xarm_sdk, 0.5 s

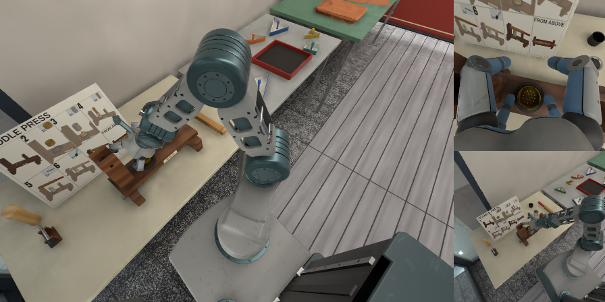R 537 94 163, 60 23 -76, -24 -86 -46, 100, tips 0 -59 158, 59 0 157, 0 60 157, -60 0 157. Base. Camera -7 117 790, 41 -36 -83, -66 -75 0
arm.set_servo_cartesian([536.8, 94.3, 163.2, -149.1, -27.3, -31.3])
arm.set_gripper_position(531)
arm.move_thumb(0.0, -59.3, 157.7)
arm.move_index(59.1, 0.0, 157.5)
arm.move_middle(0.0, 59.9, 157.1)
arm.move_ring(-59.8, 0.0, 157.3)
base.move(0.0, 0.0, 0.0)

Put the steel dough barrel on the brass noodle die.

arm.set_servo_cartesian([619.3, 61.1, 211.9, -149.7, -26.7, -30.1])
arm.set_gripper_position(530)
arm.move_thumb(0.0, -59.6, 157.7)
arm.move_index(58.8, 0.0, 157.2)
arm.move_middle(0.0, 59.2, 157.1)
arm.move_ring(-59.3, 0.0, 157.3)
